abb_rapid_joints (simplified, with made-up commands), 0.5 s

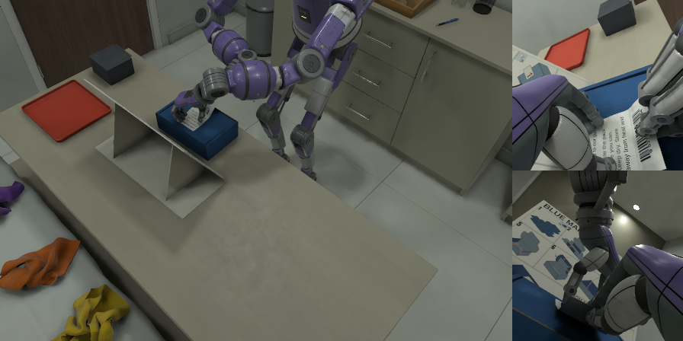R joints 65 23 -78 106 -46 -78 87, 560 2 101, 79 -1 -62, 62 -1 79, 0, tips 15 41 124, 17 51 125, 7 45 63, -10 42 56. L joints 91 12 -52 55 76 -71 -39, 625 1 86, -6 -3 -100, -37 93 0, 40, tips 15 -19 124, 21 -75 125, 4 -74 125, -12 -75 122. Torso joints 417. Base. Camera 1312 852 1121, -49 -41 -77, -66 75 3
T_ROB_R: MoveAbsJ [65.2,22.6,-77.5,105.8,-46.5,-77.6,87.3], v10, fine, tool0;
T_ROB_R: g_MoveTo 0.0;
T_ROB_R: Set_thumb [15.3,40.7,123.8];
T_ROB_R: Set_index [17.0,51.3,125.3];
T_ROB_R: Set_middle [6.7,44.6,63.0];
T_ROB_R: Set_ring [-9.8,42.3,55.8];
T_ROB_L: MoveAbsJ [90.6,12.3,-51.7,54.9,75.9,-70.6,-38.9], v10, fine, tool0;
T_ROB_L: g_MoveTo 40.4;
T_ROB_L: Set_thumb [15.4,-18.9,124.1];
T_ROB_L: Set_index [21.1,-74.5,125.2];
T_ROB_L: Set_middle [4.3,-74.1,124.8];
T_ROB_L: Set_ring [-12.4,-74.9,121.8];
Set_torso [417.4];
Set_base [0.0,0.0,0.0];

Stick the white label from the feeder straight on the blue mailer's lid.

T_ROB_R: MoveAbsJ [65.3,22.5,-77.5,105.8,-46.4,-77.6,87.3], v10, fine, tool0;
T_ROB_R: Set_thumb [17.1,49.9,120.8];
T_ROB_R: Set_index [18.4,41.2,121.2];
T_ROB_R: Set_middle [6.6,44.6,62.9];
T_ROB_R: Set_ring [-9.8,43.1,55.8];
T_ROB_L: MoveAbsJ [90.1,12.0,-51.7,53.8,75.8,-70.0,-39.9], v20, fine, tool0;
T_ROB_L: g_MoveTo 32.8;
T_ROB_L: Set_thumb [15.6,-25.8,123.1];
T_ROB_L: Set_index [21.1,-70.5,124.2];
T_ROB_L: Set_middle [4.4,-72.1,124.4];
T_ROB_L: Set_ring [-12.4,-75.3,122.0];
Set_base [-0.1,0.0,0.0];
